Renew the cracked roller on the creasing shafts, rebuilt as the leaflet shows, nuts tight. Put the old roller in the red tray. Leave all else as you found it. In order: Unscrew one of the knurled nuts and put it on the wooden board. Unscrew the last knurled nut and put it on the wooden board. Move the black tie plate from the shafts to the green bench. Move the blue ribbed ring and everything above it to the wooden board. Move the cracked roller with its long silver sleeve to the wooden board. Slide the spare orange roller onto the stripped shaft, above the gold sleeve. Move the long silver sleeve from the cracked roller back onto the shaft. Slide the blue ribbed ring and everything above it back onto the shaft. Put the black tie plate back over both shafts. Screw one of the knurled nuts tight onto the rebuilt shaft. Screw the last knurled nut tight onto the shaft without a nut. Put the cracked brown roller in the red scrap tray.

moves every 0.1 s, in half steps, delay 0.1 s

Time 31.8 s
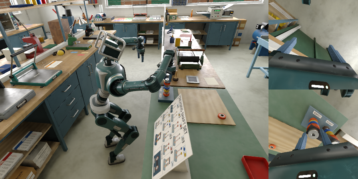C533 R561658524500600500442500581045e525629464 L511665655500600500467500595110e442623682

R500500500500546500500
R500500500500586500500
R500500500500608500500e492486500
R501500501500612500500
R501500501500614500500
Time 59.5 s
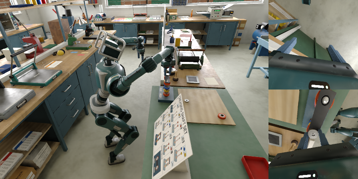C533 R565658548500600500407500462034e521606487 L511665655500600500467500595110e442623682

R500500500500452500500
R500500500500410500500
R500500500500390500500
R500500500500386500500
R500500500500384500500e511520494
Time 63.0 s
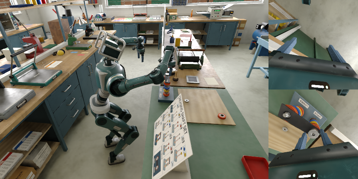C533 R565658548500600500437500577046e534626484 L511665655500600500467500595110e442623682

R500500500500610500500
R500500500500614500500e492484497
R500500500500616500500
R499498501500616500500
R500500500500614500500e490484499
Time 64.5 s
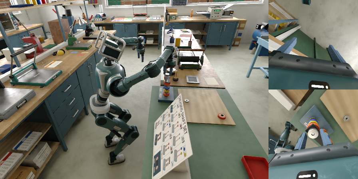C533 R565658548500600500572500430046e526613484 L511665655500600500467500595110e442623682

R500500500500616500500e483476506
R500500500500616500500
R500498500500614500500
R500500500500614500500
R500500500500614500500e491486506
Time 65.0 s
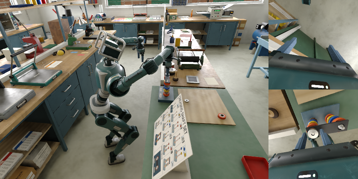C533 R565658548500600500476500403046e522608486 L511665655500600500467500595110e442623682

R500500500500616500500
R500500500500608500500e500500500
R500500500500568500500
R501500499500526500500
R500500500
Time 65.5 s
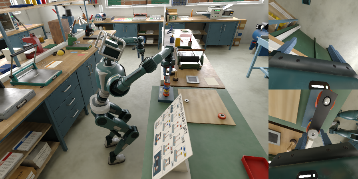C533 R565658548500600500408500460046e521606486 L511665655500600500467500595110e442623682

hold
R500500500500500500476
hold
R500500500
hold
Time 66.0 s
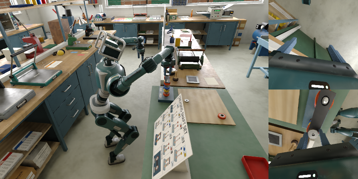C533 R565658548500600500407500462034e521606486 L511665655500600500467500595110e442623682

R500500500500492500500
R500500500500452500500
R500500500500410500500
R500500500500390500500
R499500501500386500500
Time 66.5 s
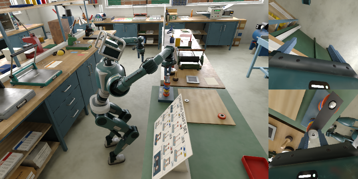C533 R565658548500600500425500434032e523608486 L511665655500600500467500595110e442623682

R497500500500384500500
R499500499500384500500
R499500499500386500500e511516497
R499500499500386500500
R499500499500384500500
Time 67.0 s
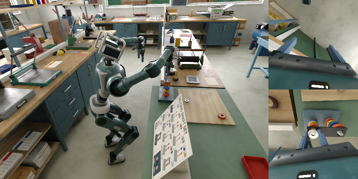C533 R565657548500600500519500402032e527614484 L511665656500600500467500595110e442623682

R499500499500384500500
R499500499500384500500e508514497
R499500499500386500500
R500500497500386500500
R500500497501384499500
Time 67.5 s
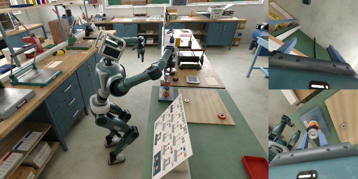C533 R565657548499600500594501467032e530619484 L511665656500600500467500595110e442623682

R500500497501384499500e506514497
R500500497500386500500
R500500497499386499500
R500500497501384499500
R500500497500384500500e499498499
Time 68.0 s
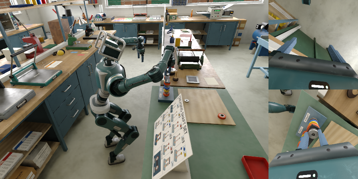C533 R565657548500600500576500565032e532623484 L511665656500600500467500595110e442623682

R501500499501384499500
R501500499501386499500e500502497
R501500499501386499500e499498499
R501500499501384499500e497494497
R501500499501392499500
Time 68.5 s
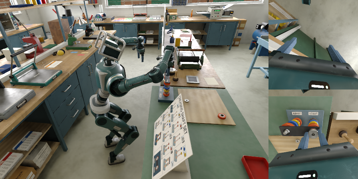C533 R564657548499600500482500598032e532624484 L511665656500600500467500595110e442623682

R501500499501432499500
R501500499501474499500
hold
hold
R500500500500500500514
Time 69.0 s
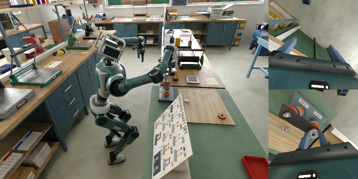C533 R565657548500600500435500576032e533624484 L511665656500600500467500595110e442623682

hold
hold
hold
R500500500500508500500
R500500500500546500500
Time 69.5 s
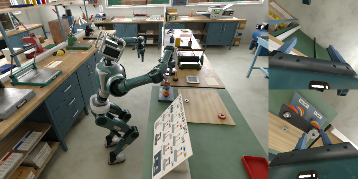C533 R565657548500600500435500576046e533624484 L511665655500600500467500595110e442623682

R500500500500588500500e490482499
R500500500500610500500
R500500500500612500500
R500500500500612500500
R500500500500614500500
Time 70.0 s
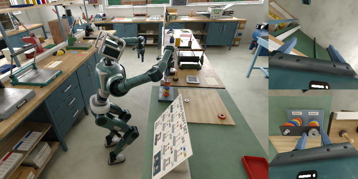C533 R565657548500600500503500600046e531621484 L511665655500600500467500595110e442623682

R500500500500614500500e489480500
R500500500500614500500
R500498500500614500500
R500500500500612500500
R501500501500612500500e486478503
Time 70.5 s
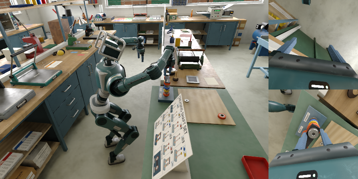C533 R565657548500600500587500549046e529617484 L511665655500600500467500595110e442623682

R500500503500614500500
R500498500500614500500
R500500500500614500500
R500500500500612500500e484478504
R500500500500612500500
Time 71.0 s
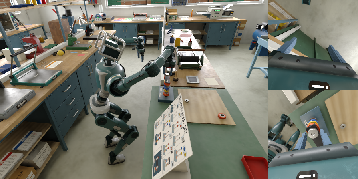C533 R565657548499600500587500450046e526612485 L511665655500600500467500595110e442623682

R500500500500614500500
R500500500500614500500
R500500500500614500500e482476510
R500500500500612500500e489486506
R500500500500612500500
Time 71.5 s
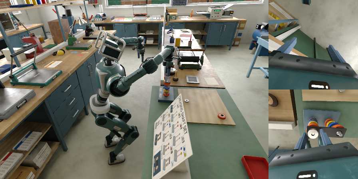C533 R565657548500600500502500400046e522607486 L511665655500600500467500595110e442623682

R500500500500614500500e501500499
R500498500500614500500
R500500500500606500500e503504497
R500500500500568500500
hold
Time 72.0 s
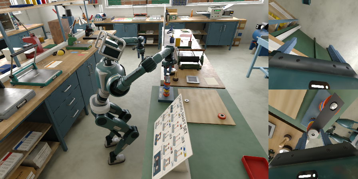C533 R565657548500600500416500445046e521606487 L511665655500600500467500595110e442623682

hold
R500500500500500500500
R500500500500500500476
hold
hold
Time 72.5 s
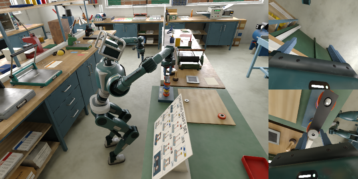C533 R565657548500600500411500455040e521606487 L511665655500600500467500595110e442623682

hold
hold
hold
R500500500500476500500
R500500500500432500500
R500500500500398500500
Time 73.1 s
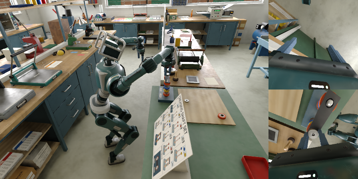C533 R565657548500600500417500444034e521606486 L511665655500600500467500595110e442623682

R500500500500388500500
R499500499500388500500
R499500499500388500500
R499500499500386500500e511516497
R499500499500386500500
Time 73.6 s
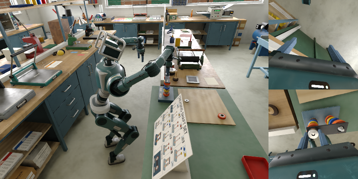C533 R565657548500600500503500400034e526613484 L511665656500600500467500595110e442623682

R499500499500386500500
R499500499500386500500
R499500499500388500500e508514497
R499500499500388500500
R499500499500386500500
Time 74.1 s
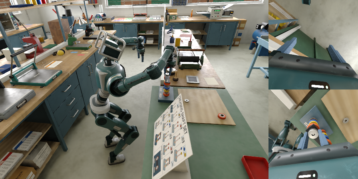C533 R565657548500600500587500451034e529617484 L511665656500600500467500595110e442623682

R500500497500386500500
R500500497500386500500e507514499
R500500497500388500500
R500500497500388500500
R500500497501386499500
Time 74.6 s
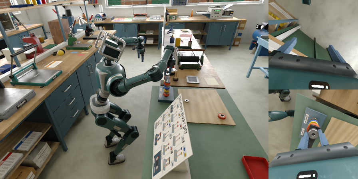C533 R565657548499600500587501549034e531621484 L511665656500600500467500595110e442623682

R500500497501386499500e504510499
R500498497499388499500e496492499
R501496499499388499500
R501496499500386500500e500502500
R501494499500386500500e494492500
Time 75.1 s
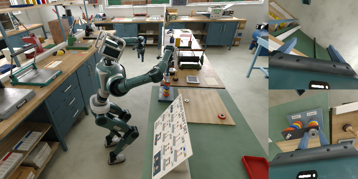C533 R565657548500600500502500600034e532623484 L511665655500600500468500595110e442623682

R501494499501386499500
R501492499501412499500
R501492499501456499500
hold
hold
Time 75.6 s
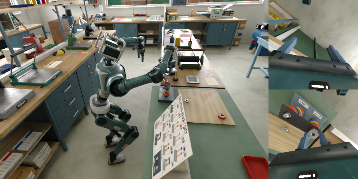C533 R565657548499600500436500577034e532624484 L511665656500600500467500595110e442623682

R500494500500500500512
hold
R500496500
hold
R500500500501508499500
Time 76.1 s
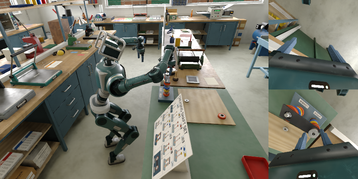C533 R565656548499600500436500577046e532624484 L511665655500600500468500595110e442623682

R500500500500548500500e493488499
R500502500500590500500
R499502501500610500500
R500502500500614500500
R500500500500614500500e489480500
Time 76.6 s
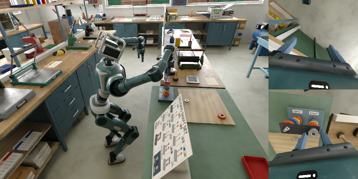C533 R565656548500600500494500600046e531622484 L511665655500600500467500595110e442623682

R500500500500614500500
R500500500500614500500
R500502500500616500500
R500502500500616500500e487480501
R499502501501614501500
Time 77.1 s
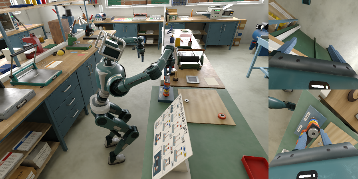C533 R565657548500600500584500555046e529618484 L511665655500600500467500595110e442623682

R500500500500614500500
R500500500500608500500e489480503
R500500500500568500500
R500500500500526500500
hold
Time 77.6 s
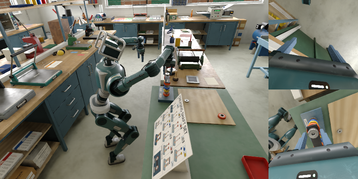C533 R565657548500600500597500477046e526613484 L511665655500600500467500595110e442623682

hold
R500500500500498500476
hold
hold
hold
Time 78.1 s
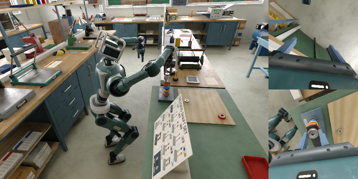C533 R565657548500600500597500476035e526613485 L511665655500600500467500595110e442623682

R500500500500494500500
R500500500500454500500
R500500500500412500500
R500500500500390500500e510518496
R500500500500386500500
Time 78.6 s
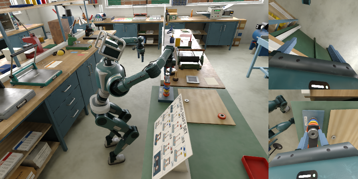C533 R565657548500600500598500518034e527615484 L511665655500600500467500595110e442623682

R500500500500386500500
R500500500500386500500e508516497
R500498500500386500500
R500498500500384500500
R500496500500384500500e508514500
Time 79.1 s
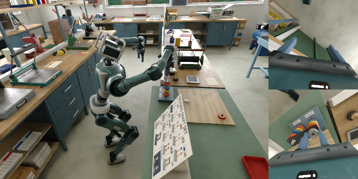C533 R565657548500600500534500594034e530619484 L511665655500600500467500595110e442623682

R500496500500386500500
R499496499500386500500
R500498500500394500500e506512500
R500498500500432500500
R499498499500474500500
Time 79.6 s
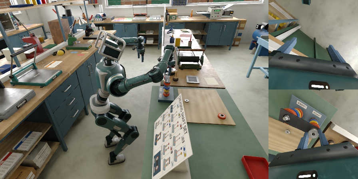C533 R565656548500600500441500580034e532623484 L511665655500600500467500595110e442623682

hold
hold
R500484500
R504470499500504500500
R528472494500520500500
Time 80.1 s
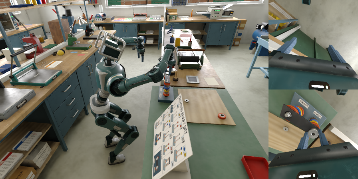C533 R565654548500600500437499578034e532623484 L511665655500600500467500595110e442623682

R552490490500540500500
R568524480499560501500
R571554472499574499500
R564578465499580499500e509526489
R554586463501580499500
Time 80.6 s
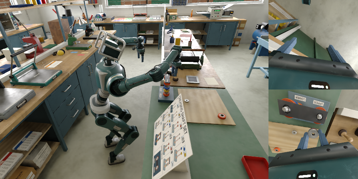C533 R579659543500600500480500598034e534624488 L511665655500600500467500595110e442623682

R550588462501582499500
R551588461500582500500
R552588459500584500500
R554584461500584500500
R557574463500580500500
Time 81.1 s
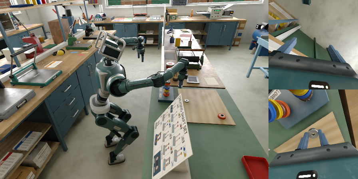C533 R593683533499600500553500585034e536633484 L511665655500600500467500595110e442623682

R552564470500570500500
R534556483499548499500
R513548493500524497500
R503534500
R500522500
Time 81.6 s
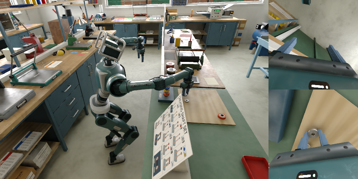C533 R602698527500600500585500553034e539641486 L511665655500600500467500595110e442623682

R500510500
hold
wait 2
R500500500500500500515
hold
hold
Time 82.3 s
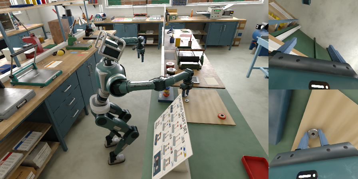C533 R602700527500600500584500553035e539643486 L511665655500600500467500595110e442623682

hold
hold
R500500500
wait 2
R500484500e499486504
R497464500
R493442501500506500500
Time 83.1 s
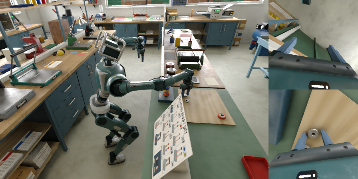C533 R602699527500600500584500554049e539642486 L511665655500600500467500595110e442623682

R486430503499514501506
R475418506499524501500
R462408507500532500500
R453406507500536500500
R449408508501536501500
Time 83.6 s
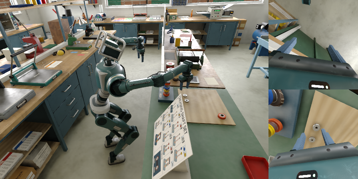C533 R597680528500600500592500539055e536633485 L511665656500600500467500595110e442623682

R443414511501534501500
R436418513500534500500e475456483
R428426515499534501500e472456483
R422436518499534501500e472460483
R418452520500532503500
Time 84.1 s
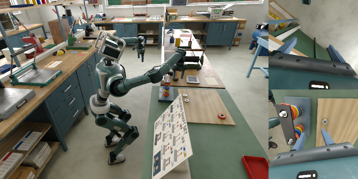C533 R581657531501600500600499508055e530621480 L511665655500600500468500595110e442623682

R418466520501530501500
R436480518501524501500
R459490513500516500500
R482498507499508501500
hold
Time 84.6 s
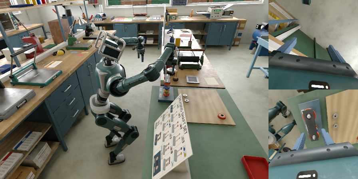C533 R563649536500600500599500485055e524616475 L511665655500600500467500595110e442623682

R500502500
hold
hold
hold
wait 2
R500516500
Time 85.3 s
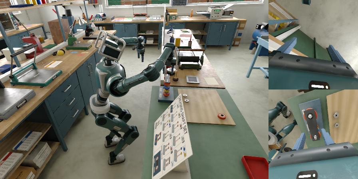C533 R563649536500600500599500484055e524616475 L511665655500600500467500595110e442623682

R500534500
R501548501
R500552500
R500542500
R501530499
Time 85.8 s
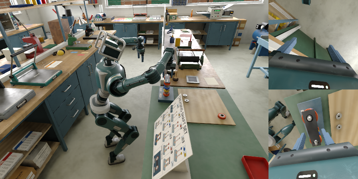C533 R563659536500600500599500484055e525619473 L511665655500600500467500595110e442623682

R500514500
hold
hold
R500500500500500500470
hold
hold
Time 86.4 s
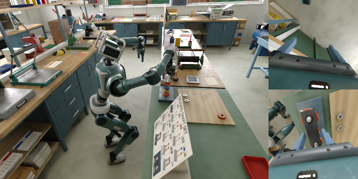C533 R563662536500600500599500484055e526621472 L511665655500600500467500595110e442623682

hold
hold
hold
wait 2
R500482500e494488503
R501464501500502500500e493482507
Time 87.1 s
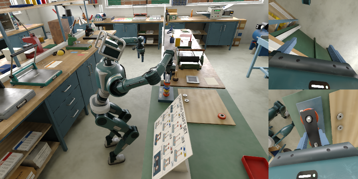C533 R563662536500600500599500484037e526621472 L511665655500600500467500595110e442623682

R504452499501508499500e491480508
R511452492500518500500e493482510
R530464473500540500500e494488506
R548484452500562500500e496496496
R553508428500578500500e493508476
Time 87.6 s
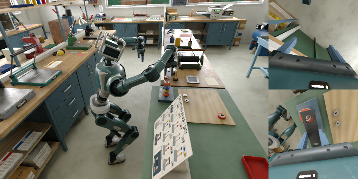C533 R566651534500600500595500469037e524616474 L511665656500600500467500595110e442623682

R544526414500584500500e489516460
R527544408500582500500e482526445
R512556410500578500500e478532438
R497566415500574500500e470536433
R486572421500572500500
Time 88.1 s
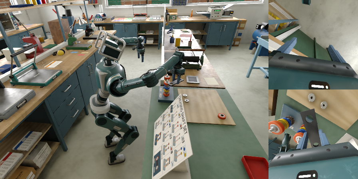C533 R575660512500600500550500414037e521622463 L511665655500600500467500595110e442623682

R475576429500568500500
R468580436500566500500
R459584448499564501500
R453586459499562501500
R453586473500558500500
